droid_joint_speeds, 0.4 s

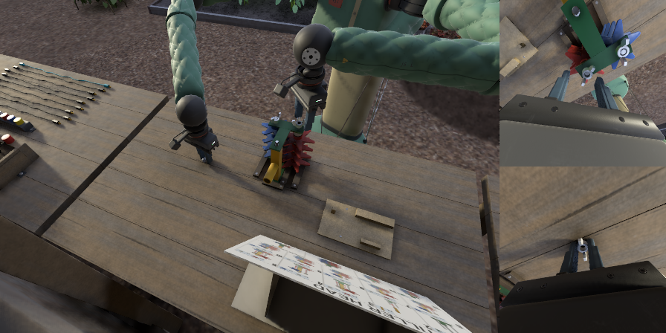R joints 94 18 -109 76 -82 74 -135, 908 1 15, 0 1 -100, 19 -98 -1, 19. L joints 99 53 -92 114 96 -92 35, 707 239 199, 0 0 -100, -43 -90 0, 47. Torso joints 591. Camera 1178 544 698, -40 -47 -79, -71 70 -6

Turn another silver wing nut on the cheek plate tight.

[0.11, 0.01, 0.05, 0.05, 0.07, 0.11, 0.15, 1.00, 0.02, 0.10, -0.04, -0.05, -0.02, -0.01, 0.18, 0.57, 0.002]
